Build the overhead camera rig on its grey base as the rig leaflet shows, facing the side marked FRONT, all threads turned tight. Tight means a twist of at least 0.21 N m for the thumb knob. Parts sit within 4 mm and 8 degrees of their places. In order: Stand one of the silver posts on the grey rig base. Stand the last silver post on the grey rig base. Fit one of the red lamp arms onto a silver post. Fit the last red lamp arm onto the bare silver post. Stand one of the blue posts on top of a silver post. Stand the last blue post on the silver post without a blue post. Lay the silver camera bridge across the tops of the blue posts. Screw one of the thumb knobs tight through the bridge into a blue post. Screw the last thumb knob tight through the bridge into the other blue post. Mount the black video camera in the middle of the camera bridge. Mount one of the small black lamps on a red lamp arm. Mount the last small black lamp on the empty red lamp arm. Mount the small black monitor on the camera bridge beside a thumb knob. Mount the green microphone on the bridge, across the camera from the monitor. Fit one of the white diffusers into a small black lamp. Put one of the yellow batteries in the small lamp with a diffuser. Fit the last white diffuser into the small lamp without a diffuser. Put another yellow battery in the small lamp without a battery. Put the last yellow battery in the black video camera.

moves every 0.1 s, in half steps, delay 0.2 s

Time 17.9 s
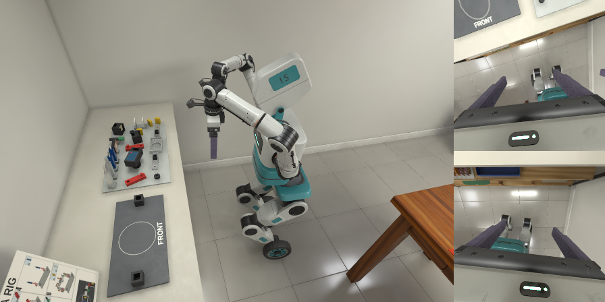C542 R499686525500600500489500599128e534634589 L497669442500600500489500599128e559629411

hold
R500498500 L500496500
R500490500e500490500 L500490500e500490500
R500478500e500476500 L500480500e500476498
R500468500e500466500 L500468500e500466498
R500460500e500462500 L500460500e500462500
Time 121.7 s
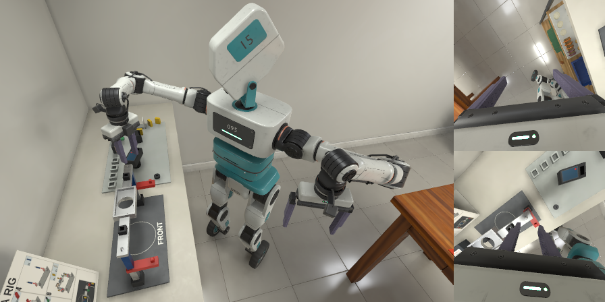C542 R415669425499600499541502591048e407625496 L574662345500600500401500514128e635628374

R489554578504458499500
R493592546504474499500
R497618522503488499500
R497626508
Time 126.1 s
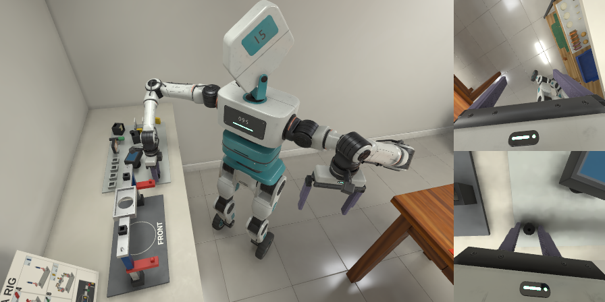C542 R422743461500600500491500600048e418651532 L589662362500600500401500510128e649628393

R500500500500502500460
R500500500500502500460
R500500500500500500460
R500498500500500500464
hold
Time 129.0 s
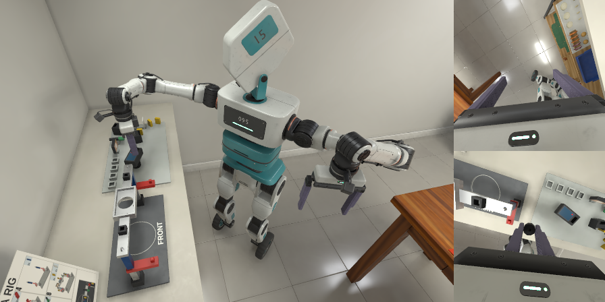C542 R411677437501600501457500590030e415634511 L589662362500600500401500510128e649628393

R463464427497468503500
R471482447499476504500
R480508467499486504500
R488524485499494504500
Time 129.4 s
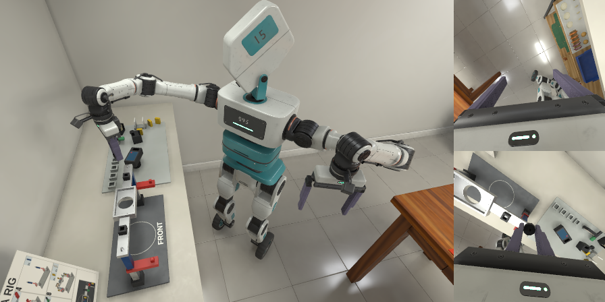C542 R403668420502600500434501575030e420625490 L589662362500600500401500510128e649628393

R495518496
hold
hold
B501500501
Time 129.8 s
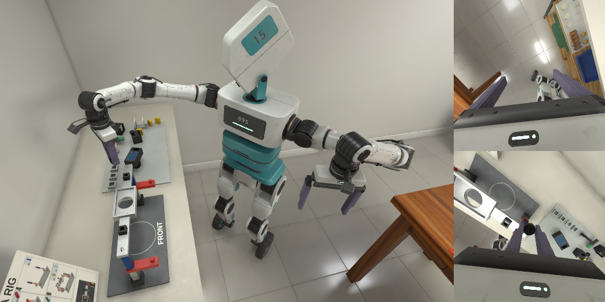C542 R401671417500600500431500572030e421625485 L589662362500600500401500511128e649628393

B505500509
B513500523
R501502496 L501502498 B522501538
L502502496 B529501551
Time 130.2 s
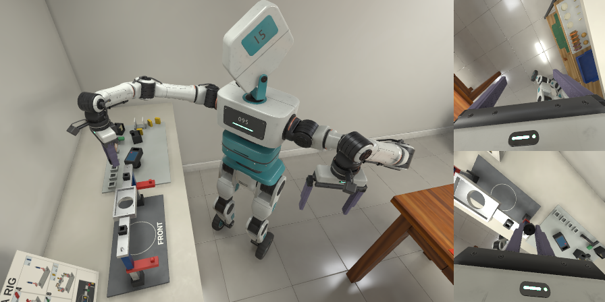C542 R401670413500600499430500571030e421625484 L591662362500600500400500509128e650628393

R501502494 B534502561
B537502566
B538502567
B536502564
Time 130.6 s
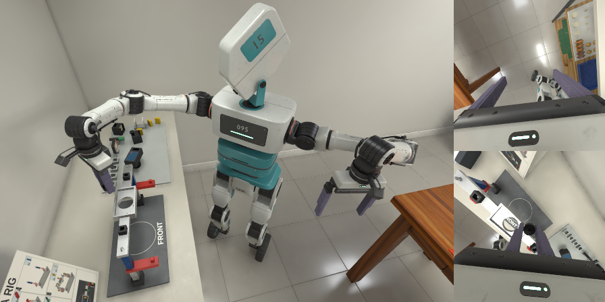C542 R409671377500600500419500558030e417625454 L604662359500600500400500492128e656629399

L502500501 B532502557
B525502546
R500498503 B517501532
R499498504 L499498501 B509500516
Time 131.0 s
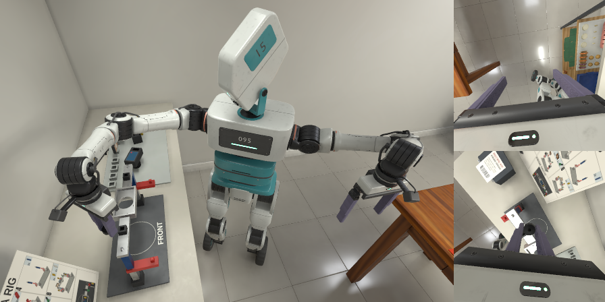C542 R424671339500600500409500542030e418625414 L620662358500600500404500473128e664629407

R496498504 L496498501
hold
hold
hold
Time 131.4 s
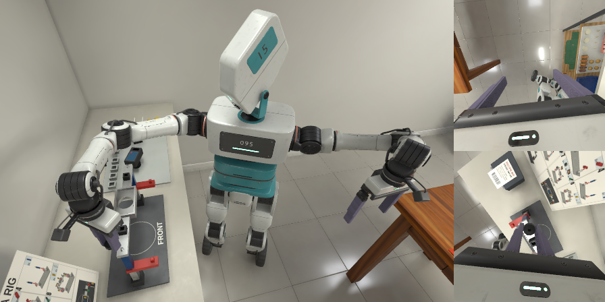C542 R429671331500600500408500538030e420625402 L623662358500600500405500469128e666628410

hold
hold
hold
hold
hold
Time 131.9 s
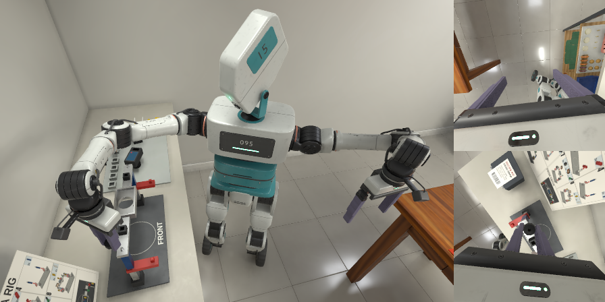C542 R429671331500600500408500538030e420625403 L623662358500600500405500469128e665628410

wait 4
R513508504
R526516508500498500500
R523518508
R514516505
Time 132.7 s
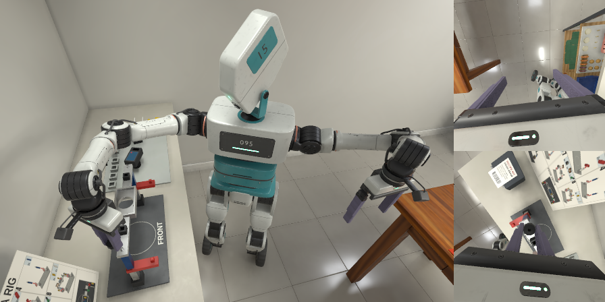C542 R431672332500600500407500538030e419626403 L623662358500600500405500469128e665628410

R507514501
R503514500
R500514500
R499514501
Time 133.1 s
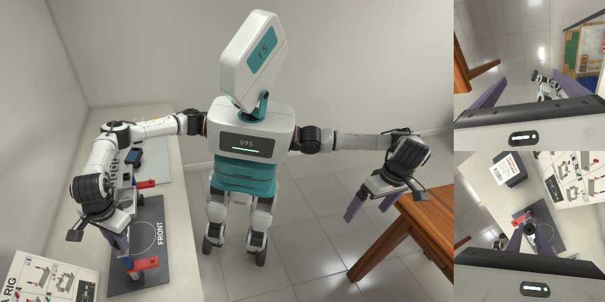C542 R434675333500600500407500537030e418628404 L623662358500600500405500469128e665628410

R499514501
R500512500
hold
hold
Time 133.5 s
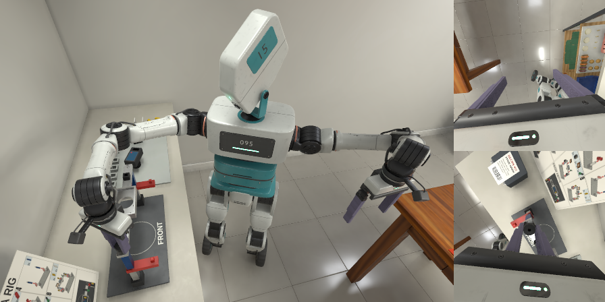C542 R433679333500600500407500537030e417629404 L623662358500600500405500469128e665628410

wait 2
R500504500
R500508500500508500500
R500506500500548500500
R500502500500592500500
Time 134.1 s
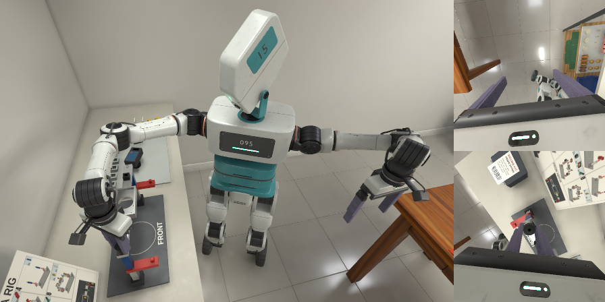C542 R433679333500600500407500537030e417630404 L623662358500600500405500469128e665628410

R500504500500610500500
R501504499500614500500
R501504499500614500500
R499504499500614500500e501492501
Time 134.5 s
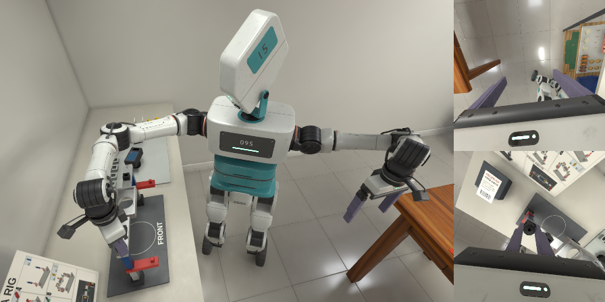C542 R433680333500600500443500582030e417630404 L623662358500600500405500469128e665628410

R499504499499614499500
R499502499499614499500
R499502499500614500500
R499502499500614500500
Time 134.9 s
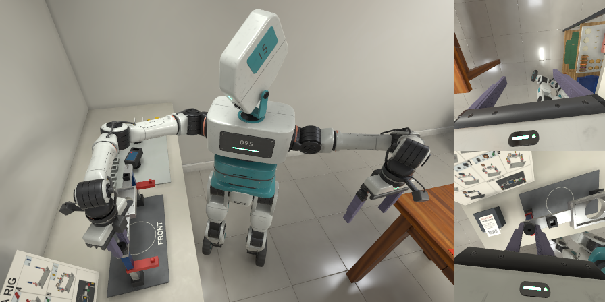C542 R434680333500600500527500596030e417628404 L623662358500600500405500469128e665628410

R499502499500614500500
R499504499500614500500e500490506
R500504500500614500500
R499504501500614500500
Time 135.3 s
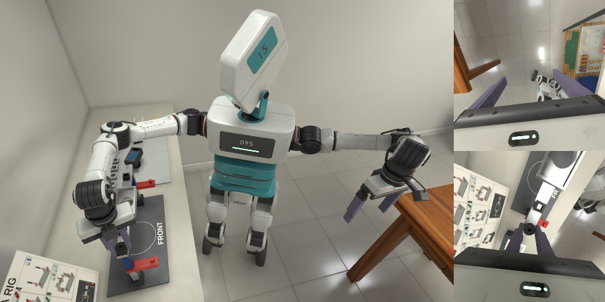C542 R433680333500600500591500541030e417628404 L623662358500600500405500469128e665628410

R497504500500614500500
R499504499500614500500
R499504499500614500500
R499504501500614500500
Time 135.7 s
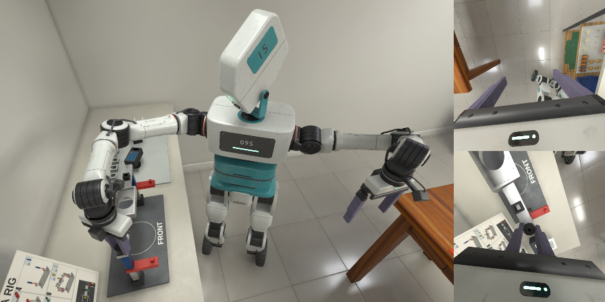C542 R433680333500600500590500456030e417626405 L623662358500600500405500469128e665628410

R499504501500614500500
R500504500500614500500
R500504500500614500500e501490501
R500504500500614500518
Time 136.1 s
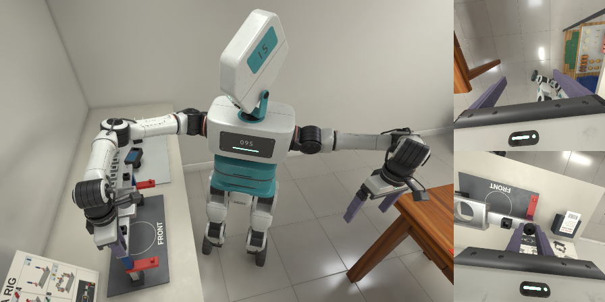C542 R433680333500600500524500403030e417626405 L623662358500600500405500469128e665628410

R500504500500614500500
R500504500500606500500
R500502500500566500500
hold
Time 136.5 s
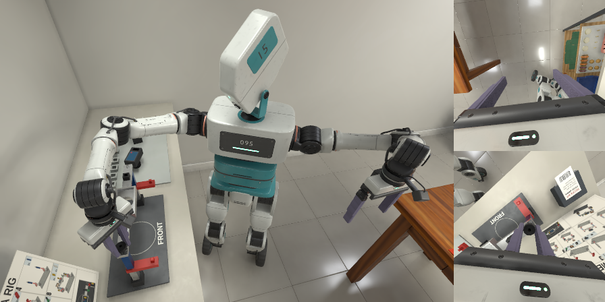C542 R433680333500600500441500419030e417624406 L623662358500600500405500469128e665628410

hold
R500500500
R500500500500500500500
hold
hold
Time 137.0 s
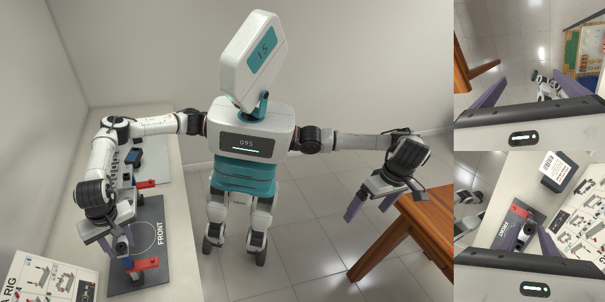C542 R433680333500600500420500440048e417624406 L623662358500600500405500469128e665628410

R500500500500452500500
R500500500500404500500
R499502501500388500500
R500500500500386500500e501498499
R500500500500386500500
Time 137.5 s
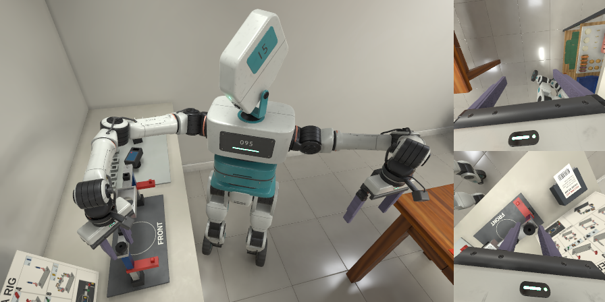C542 R433680333500600500456500410048e417625406 L623662358500600500405500469128e665628410

R501498499499388501500
R499500499499388501500
R500500500500388500500
R500500500500388500500
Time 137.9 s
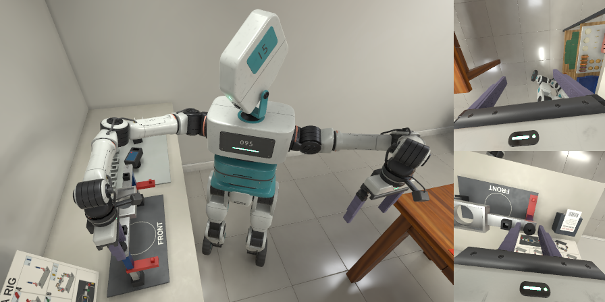C542 R433680333500600500540500408048e417625405 L623662358500600500405500469128e665628410

R500500500500386500500
R500500500500386500500
R500502500500388500500
R500502500500388500500
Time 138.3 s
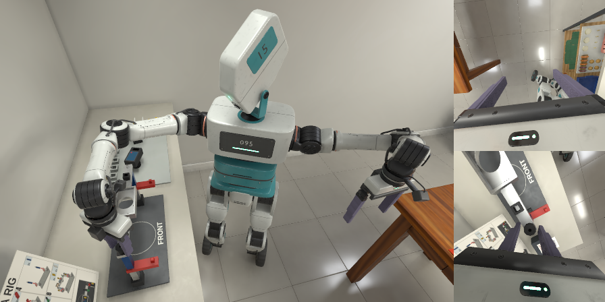C542 R433680333500600500596500472048e417627405 L623662358500600500405500469128e665628410

R500500500500388500500e500500500
R500498500500388500500
R500498500500388500500
R500500500500388500500
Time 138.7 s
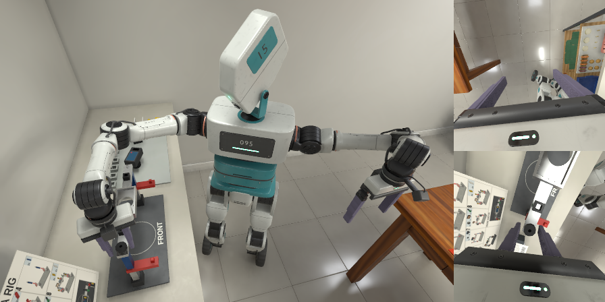C542 R433680333500600500584500554048e417628405 L623662358500600500405500469128e665628410

R500502500500386500500
R500502500500386500500
R500500500500388500500
R500500500500388500500e501496499
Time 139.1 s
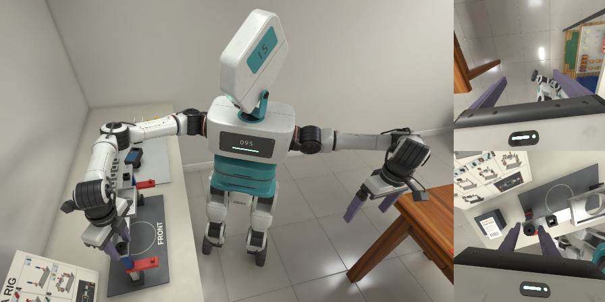C542 R433680333500600500512500599048e417629404 L623662358500600500405500469128e665628410

R500500500500388500500
R500498500500388500500
R500500500500386500500
R500500500500386500500
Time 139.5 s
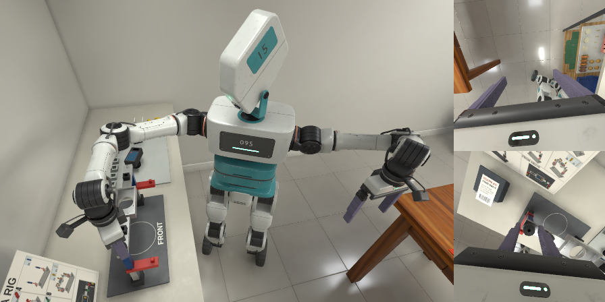C542 R433680333500600500433500574048e417629404 L623662358500600500405500469128e665628410

R500500500500396500500
R500500500500436500500
hold
hold
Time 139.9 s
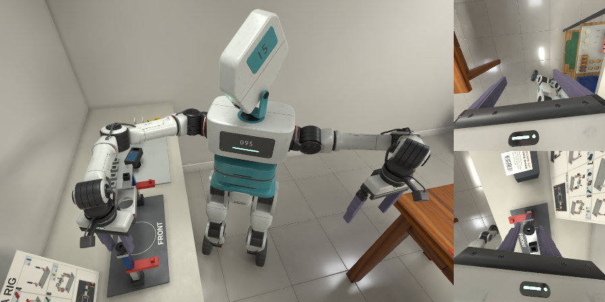C542 R433680333501600500400501504048e417631404 L623662358500600500405500469128e665628410

R500500500499500501500
hold
hold
R501500499500500500475
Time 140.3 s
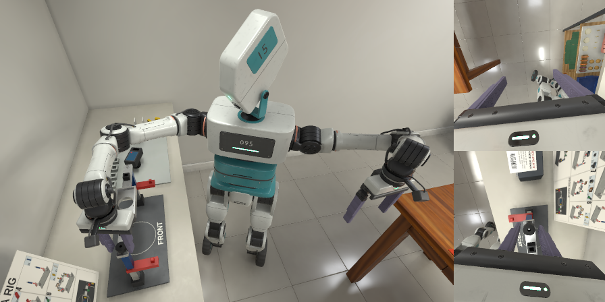C542 R433680333500600500400500500048e417631404 L623662358500600500405500469128e665628410

R501502499500508500500
R501502499500548500500
R500500500500590500500
R500500500500608500500e501490501
R500500500500612500500
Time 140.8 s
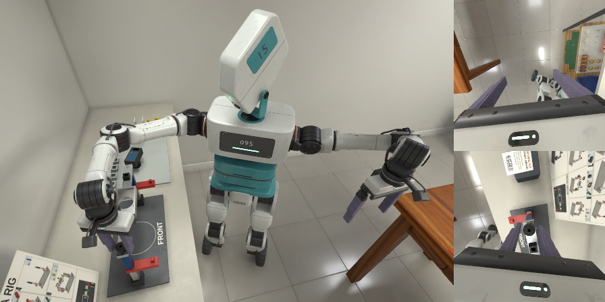C542 R433681333500600499401500516034e417631404 L623662358500600500405500469128e665628410

R500500500503614500500
R500500500503614500492
R499500501500614500500
R500500503499612501500
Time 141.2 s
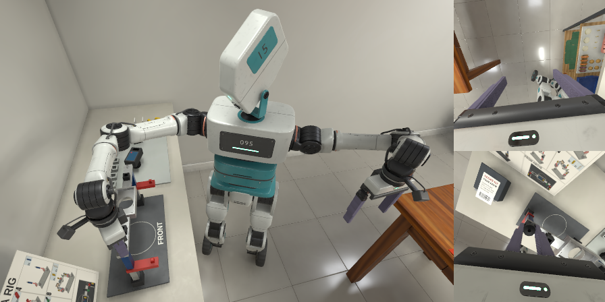C542 R434681333500600500447499585030e417629404 L623662358500600500405500469128e665628410

R499500501501612501500
R500500500501614501500e504490499
R500500500501614501500
R501500501500612500500
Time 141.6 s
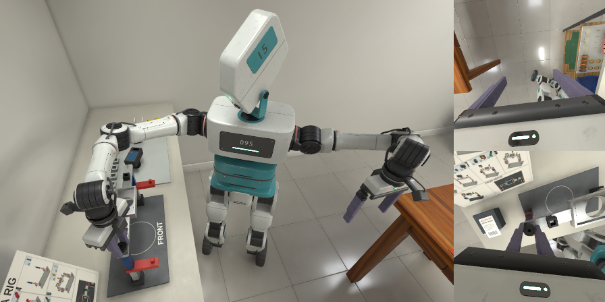C542 R433681333500600501530499595029e417629404 L623662358500600500405500469128e665628410

R500500500500612500500
R500500500500612500500
R500500500500614500500
R500500500500614500500
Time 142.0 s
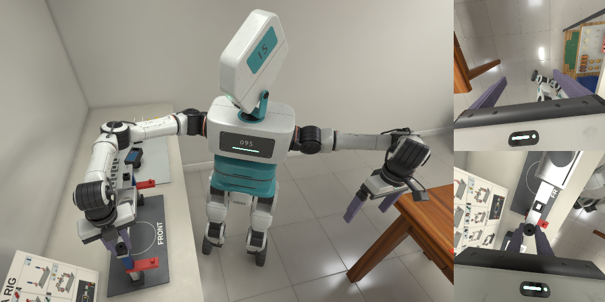C542 R434681333500600501592499539029e417628404 L623662358500600500405500469128e665628410

R500500500501612501500e501490504
R500500500501612501500
R500500500500612500500
R500500500500614500500
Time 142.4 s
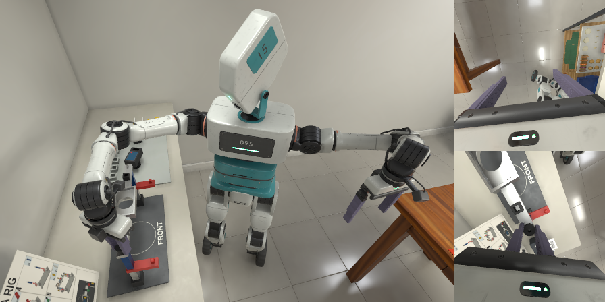C542 R434681333501600501589500455029e417627404 L623662358500600500405500469128e665628410

R500500500501614501500
R500500500501612501500
R500500500501612501500e503488503
R499500501501614501519
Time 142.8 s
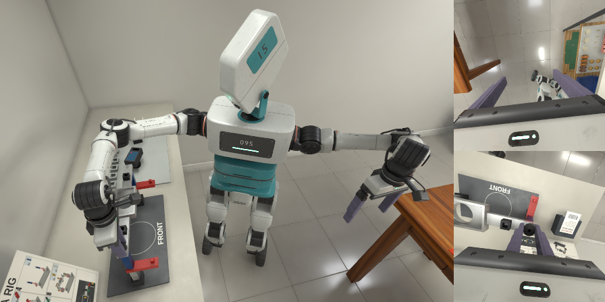C542 R434681333501600500523500403029e417626405 L623662358500600500405500469128e665628410

R500500500501614501500
R500500500501604501500
R499500501500564500500
R499500501500522500500
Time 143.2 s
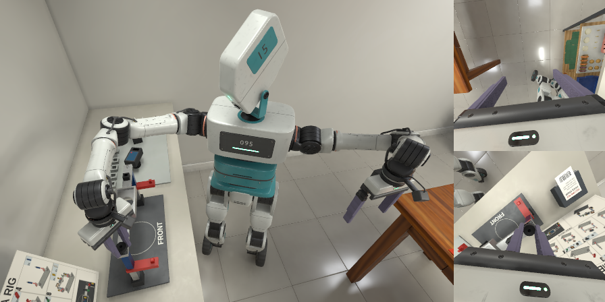C542 R434681333501600500441500419029e417624406 L623662358500600500405500469128e665628410

R500500500
hold
hold
hold
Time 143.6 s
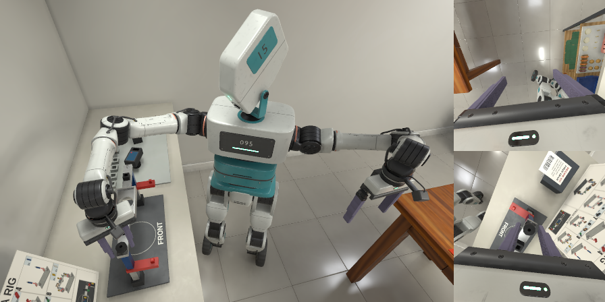C542 R433681333500600499420500440048e417624406 L623662358500600500405500469128e665628410

R500498500500452500500
R500498500500404500500
R500500500500388500500
R500500500501388499500
